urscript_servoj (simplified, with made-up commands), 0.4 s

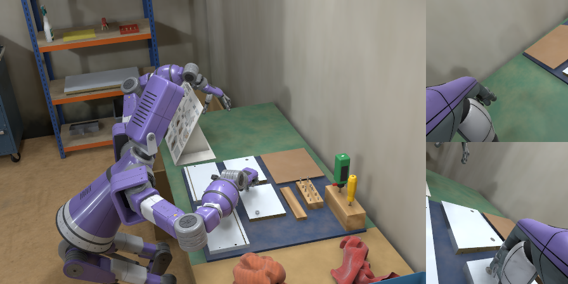R joints 138 68 -92 124 89 -38 16, 523 -113 886, 16 30 -94, 67 66 33, 0, tips 21 44 80, 17 48 125, 6 43 75, -10 40 66. L joints 35 114 26 105 105 -70 25, 504 364 1013, 0 0 -100, -100 1 0, 96, tips 15 12 123, 21 -106 124, 4 -106 125, -13 -107 122. Torso joints 223. Base. Camera 135 -1660 1999, 14 86 -49, 98 -20 -6
right: servoj([2.4060, 1.1900, -1.6067, 2.1573, 1.5546, -0.6550, 0.2711])
right: rq_move(255)
right: set_thumb([0.021, 0.044, 0.080])
right: set_index([0.017, 0.048, 0.125])
right: set_middle([0.006, 0.043, 0.075])
right: set_ring([-0.010, 0.040, 0.066])
left: servoj([0.6149, 1.9897, 0.4535, 1.8297, 1.8262, -1.2185, 0.4365])
left: rq_move(0)
left: set_thumb([0.015, 0.012, 0.123])
left: set_index([0.021, -0.106, 0.124])
left: set_middle([0.004, -0.106, 0.125])
left: set_ring([-0.013, -0.107, 0.122])
set_torso([0.223])
set_base([0.000, 0.000, 0.0000])

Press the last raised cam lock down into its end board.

right: servoj([2.4240, 1.3269, -1.5613, 2.1743, 1.5900, -0.7194, 0.2597])
right: set_middle([0.006, 0.043, 0.074])
right: set_ring([-0.010, 0.041, 0.066])
set_base([0.000, 0.000, -0.0001])
